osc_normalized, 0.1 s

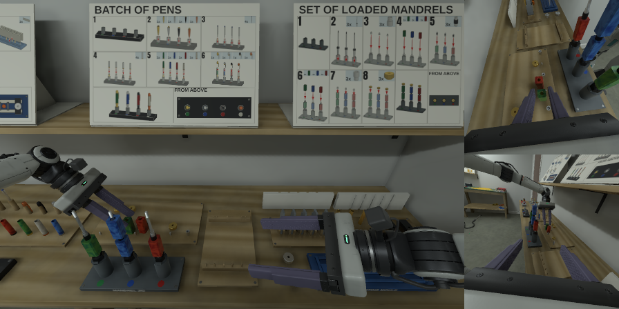R 422 -35 1000, 23 91 -34, 97 -24 0, 100. L 563 354 886, 4 -61 -79, -100 -6 0, 33. Base. Head 4 31. Camera 160 7 1367, 85 6 -52, 7 -100 0

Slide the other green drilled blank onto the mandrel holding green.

[0.000, 0.000, 0.000, 0.000, 0.000, 0.000, -0.56, 0.000, -0.001, -0.021, -0.005, 0.004, 0.002, 0.83, 0.000, 0.000, 0.000, 0.000, 0.000]
